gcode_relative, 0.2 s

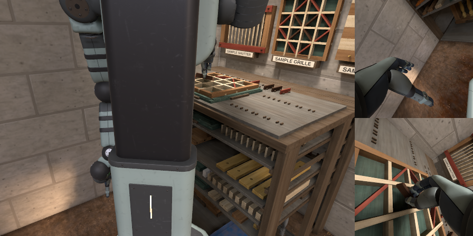R 534 -145 904, 5 -3 -100, 100 -7 5, 3, tips 12 32 104, 20 47 105, 6 47 105, -8 36 47. L 155 257 490, 7 3 -100, -90 -42 -8, 81, tips 13 10 103, 18 -89 104, 3 -89 105, -11 -90 102. Base. Camera -578 -86 1150, 91 6 -40, 7 -100 3

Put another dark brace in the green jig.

T1 G91 G1 X1.4 Y3.9 Z-5.9 A-0.1 B-0.3 C0.0 S0.0
